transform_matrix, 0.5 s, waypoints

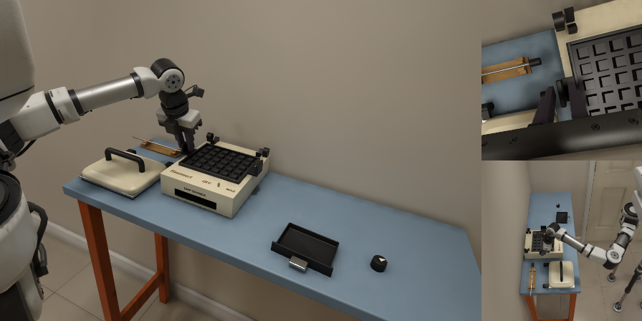R 820 150 91, 34 0 -94, 1 -100 0, 22. Base. Camera 178 -291 471, 81 34 -48, 42 -90 8
matrix: 0.940 0.008 0.341 0.820 0.008 -1.000 0.000 0.150 0.341 0.003 -0.940 0.091; gripper: 0.022
base: 0.000 0.000 0.000

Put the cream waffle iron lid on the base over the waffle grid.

matrix: 0.928 0.154 0.340 0.790 0.158 -0.987 0.016 0.161 0.338 0.039 -0.940 0.134; gripper: 0.038
